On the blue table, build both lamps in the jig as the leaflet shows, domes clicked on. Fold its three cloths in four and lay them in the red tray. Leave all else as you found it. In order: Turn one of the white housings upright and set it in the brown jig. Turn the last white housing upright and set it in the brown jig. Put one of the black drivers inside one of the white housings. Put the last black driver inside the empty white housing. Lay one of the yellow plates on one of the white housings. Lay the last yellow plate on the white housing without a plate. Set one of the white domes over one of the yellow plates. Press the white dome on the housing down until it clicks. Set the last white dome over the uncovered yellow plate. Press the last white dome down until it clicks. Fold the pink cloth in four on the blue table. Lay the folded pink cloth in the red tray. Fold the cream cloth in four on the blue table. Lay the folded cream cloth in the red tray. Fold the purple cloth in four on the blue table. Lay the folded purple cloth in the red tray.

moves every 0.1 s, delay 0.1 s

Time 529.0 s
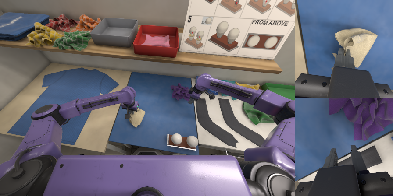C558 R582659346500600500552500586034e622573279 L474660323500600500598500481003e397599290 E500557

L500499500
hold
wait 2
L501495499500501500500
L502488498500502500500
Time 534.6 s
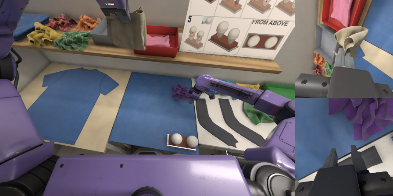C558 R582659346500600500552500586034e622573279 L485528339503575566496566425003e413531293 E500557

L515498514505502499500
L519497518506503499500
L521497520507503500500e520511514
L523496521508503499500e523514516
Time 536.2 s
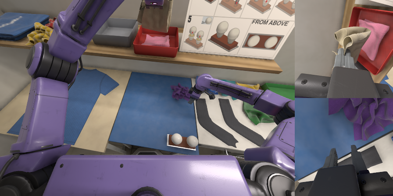C558 R582659346500600500552500586034e622573279 L510528370511557581492582443003e439544305 E500557

L511506527504501499500e514507503
L509509527504500499500
L506511527504500500500
L505512527
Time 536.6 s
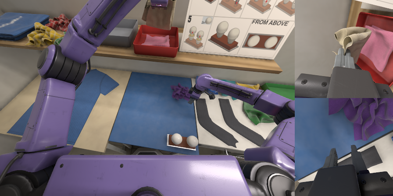C558 R582659346500600500551500586034e622573279 L514530380512554583492584447003e443547306 E500557

L504513527503501500500
L504514525e507509502
L504517522e507511503
L503520516500500500500
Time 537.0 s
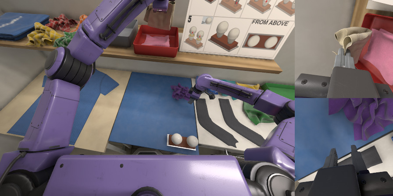C558 R582659346500600500552500586034e622573279 L515535389513552585492586449003e446549307 E500557

L502523510498500500500
L500522499496500500500
L498519489494500500500
L496516479492500501500e492507503
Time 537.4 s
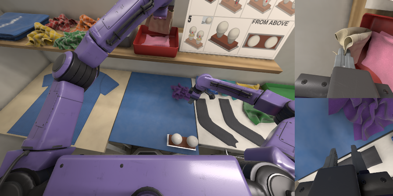C558 R582659346500600500552500586034e622573279 L516543392513554583492584447003e445552308 E500557

L495515474491500502500e491507502
L496516472491500502500e491505502
L496518473491500502500e491506502
L497520475491500502500e493506502
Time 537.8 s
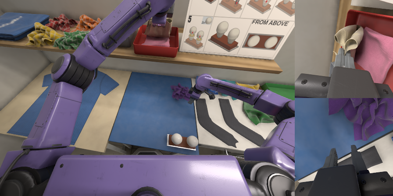C558 R582659346500600500551500586034e622573279 L515548384512562578491578439003e442554309 E500557

L496522477491500501500e494508503
L497522480491499501500
L497521483492499501500
L498517488494500501500
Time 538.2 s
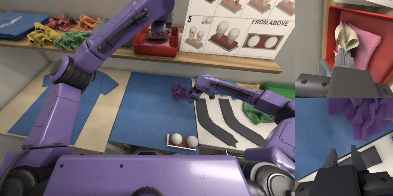C558 R582659346500600500552500586034e622573279 L514556376511570571490572431003e439557309 E500557

L498513491496500501500
L499507495
hold
hold
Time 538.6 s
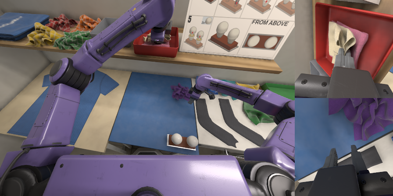C558 R582659346500600500552500586034e622573279 L513560373510573568489568428003e438558309 E500557

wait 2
L499504498
L499507497500500500527
L499505499
L500498503
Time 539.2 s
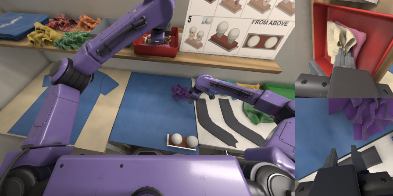C558 R582659346500600500551500586034e622573279 L513561372509573568489568428018e437558309 E500557

L501494505
L501494504
L500493499e503501500
L499490493e499498499
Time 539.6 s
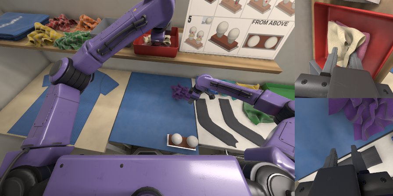C558 R582659346500600500552500586034e622573279 L513561373509573567489568427030e438558309 E500557

L498487486e498496499
L497485482
L496482479
L496480478
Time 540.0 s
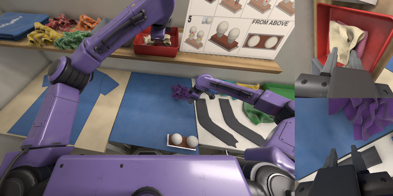C558 R582659346500600500551500586034e622573279 L513556369510573568489568428030e437555309 E500557

L496477479
L497476481e497484495
L498482487e500489497
hold
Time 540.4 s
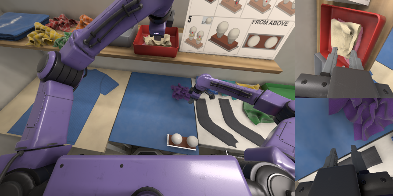C558 R582659346500600500552500586034e622573279 L511548362510573568489568428030e436550307 E500557

hold
hold
hold
L500500500
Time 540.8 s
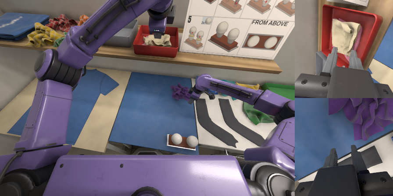C558 R582659346500600500552500586034e622573279 L511547361510573568489568428030e436550307 E500557

L501500501
L503501504
L505502508
L507503513
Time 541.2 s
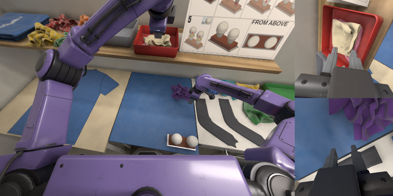C558 R582659346500600500552500586034e622573280 L512547362509573568489568428030e437550307 E500557

L509503517
L511503520
L513504521e519505500
L513504522e521506500
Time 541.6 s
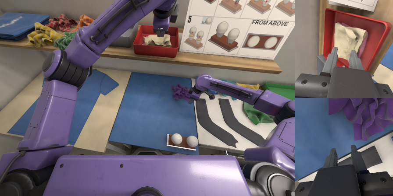C558 R582659346500600500551500586034e622573279 L516548369509573567489568427030e442550307 E500557

L513506522
L511508522
L510510522
L508511522
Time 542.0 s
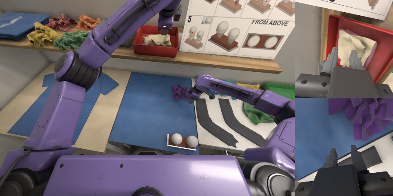C558 R582659346500600500552500586034e622573279 L520551376509574567489568427030e449551307 E500557

L507512521
L507514518
L506517513e507510501
L503520507
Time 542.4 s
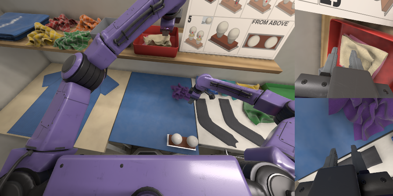C558 R582659346500600500552500586034e622573279 L523556383509573567489568427030e453553307 E500557

L500519497
L498514488
L497507480
L497502475e485506503
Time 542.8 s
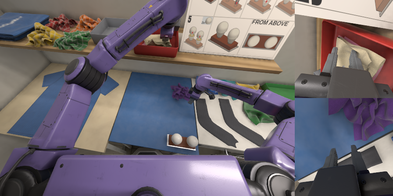C558 R582659346500600500551500586034e622573279 L523561380509573568489568428030e450556308 E500557

L497498473e487503502
L497494475e490500501
L496489478
L495483483
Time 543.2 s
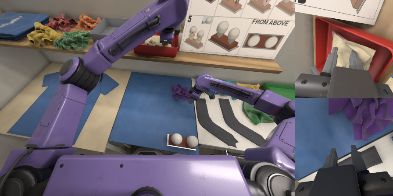C558 R582659346500600500552500586034e622573279 L522560372510573568489568428030e445557309 E500557

L494481487
L493480492
L493483496e498493498
L494486498
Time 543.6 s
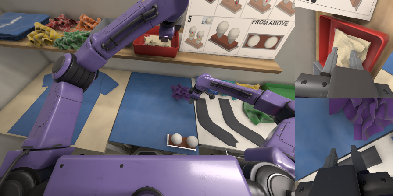C558 R582659346500600500552500586034e622573279 L519553368510573568489568428030e444553308 E500557

L496491499
hold
hold
hold
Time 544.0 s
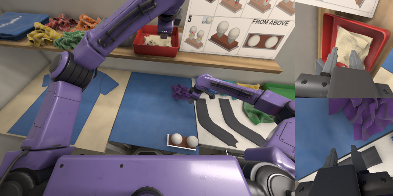C558 R582659346500600500551500586034e622573279 L518551368510573567489568428030e444552308 E500557

L499500502
L497501504
L495501507
L492502510
L490502513
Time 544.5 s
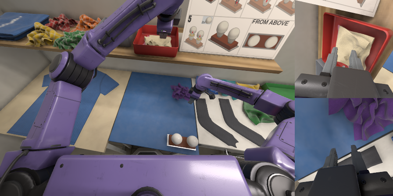C558 R582659346500600500552500586034e622573279 L517551370509573568489568428030e443552308 E500557

L489502514
L489504514
L490507512e496509503
L490511511
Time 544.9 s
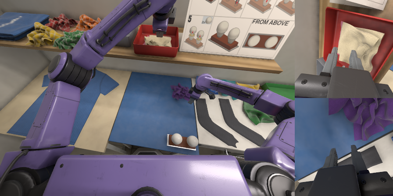C558 R582659346500600500552500586034e622573279 L514552374509573567489568428030e441553308 E500557

L491513509
L493516507
L496517503
L496516499
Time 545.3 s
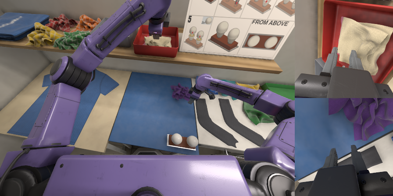C558 R582659346500600500552500586034e622573279 L511557377510573567489568428030e438558309 E500557

L496513495
L492508491e488508501
L490502488e487506500
L490496488
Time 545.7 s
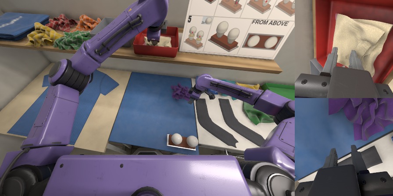C558 R582659346500600500552500586034e622573279 L509561376510573568489568428030e434560309 E500557

L491492489
L494487492
L496484493
L498482495
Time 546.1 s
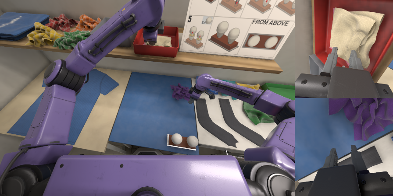C558 R582659346500600500551500586034e622573279 L506558372510573568489568428030e432558309 E500557

L498482494e501491498
L498483495e501492498
L498485495e502494499
L498488497
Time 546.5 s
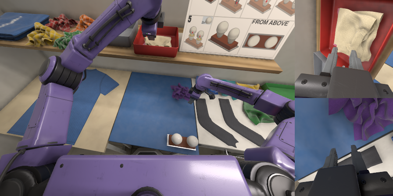C558 R582659346500600500552500586034e622573279 L505552370510573568489568428030e432555308 E500557

L499491497
hold
hold
hold
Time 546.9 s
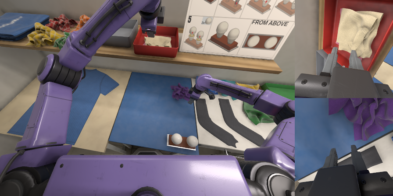C558 R582659346500600500552500586034e622573279 L505550369509573568489568428030e433554308 E500557

L501501502
L502503504
L504505507
L505507510
L506509512
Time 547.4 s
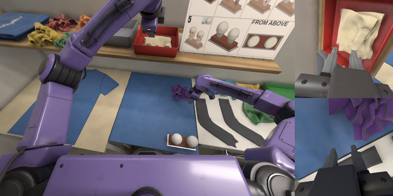C558 R582659346500600500551500586034e622573279 L506551371509573567489568428030e434554308 E500557

L507511513
L506514512
L504516510e503512502
L503519507e500514502
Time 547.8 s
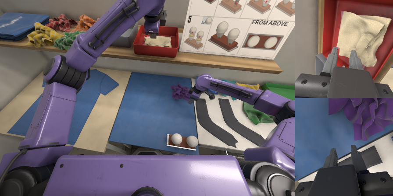C558 R582659346500600500552500586034e622573279 L508555375509573567489568427030e436557309 E500557

L502519504e499514502
L501519502
L499518499
L495513494
